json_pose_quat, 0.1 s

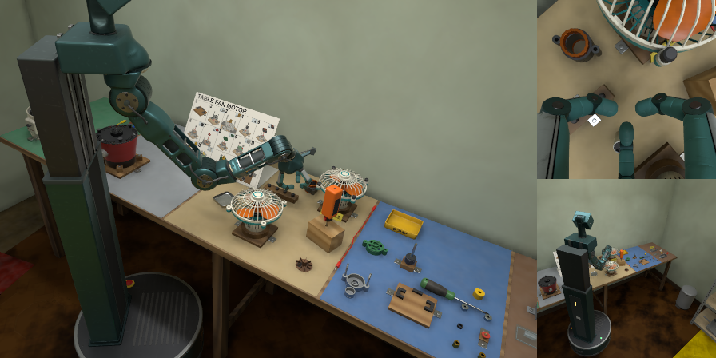R 627 64 901, 34 3 -94, -27 -95 -13, 26, tips 0 -21 137, 18 11 136, -18 11 136. Base. Camera 325 -1122 1747, 13 82 -56, 99 -11 7
{"arm": {"position": [0.627, 0.064, 0.901], "rotation": [0.039, -0.974, 0.145, -0.170], "gripper": 0.026, "thumb": [0.000, -0.021, 0.137], "index": [0.018, 0.011, 0.136], "middle": [-0.018, 0.011, 0.136]}, "base": [0.000, 0.000, 0.000]}

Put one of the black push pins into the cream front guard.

{"arm": {"position": [0.625, 0.087, 0.878], "rotation": [0.023, -0.989, 0.089, -0.114], "index": [0.019, 0.011, 0.136]}}
